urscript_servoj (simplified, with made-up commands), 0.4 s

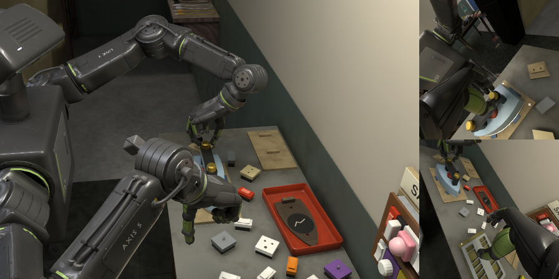R joints 129 78 -95 120 108 -78 11, 379 -276 212, 0 0 -100, 82 57 0, 68, tips 15 5 125, 24 88 126, 6 88 126, -10 40 66, -21 39 59. L joints 116 14 -115 71 138 -115 -150, 439 117 132, 0 0 -100, 93 -37 0, 20, tips 16 -29 124, 24 -64 126, 6 -63 126, -10 -43 56, -22 -42 51. Torso joints 270. Base. Camera 271 -856 782, 15 82 -55, 99 -16 3
right: servoj([2.2469, 1.3654, -1.6505, 2.0921, 1.8780, -1.3620, 0.1975])
right: rq_move(74)
right: set_thumb([0.015, 0.005, 0.125])
right: set_index([0.024, 0.088, 0.126])
right: set_middle([0.006, 0.088, 0.126])
right: set_ring([-0.010, 0.040, 0.066])
right: set_little([-0.021, 0.039, 0.059])
left: servoj([2.0261, 0.2374, -2.0156, 1.2309, 2.4121, -1.9996, -2.6147])
left: rq_move(203)
left: set_thumb([0.016, -0.029, 0.124])
left: set_index([0.024, -0.064, 0.126])
left: set_middle([0.006, -0.063, 0.126])
left: set_ring([-0.010, -0.043, 0.056])
left: set_little([-0.022, -0.042, 0.051])
set_torso([0.270])
set_base([0.000, 0.000, 0.0000])

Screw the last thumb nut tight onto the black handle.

right: servoj([2.2462, 1.3670, -1.6511, 2.0942, 1.8769, -1.3608, 0.1978])
right: set_middle([0.006, 0.089, 0.126])
left: servoj([2.0208, 0.3964, -2.0110, 1.2608, 2.6139, -1.7677, -2.0244])
left: rq_move(158)
left: set_thumb([0.015, -0.022, 0.124])
left: set_index([0.023, -0.073, 0.126])
left: set_middle([0.007, -0.073, 0.125])
left: set_ring([-0.010, -0.041, 0.063])
left: set_little([-0.021, -0.039, 0.057])
set_base([0.000, 0.000, 0.0002])
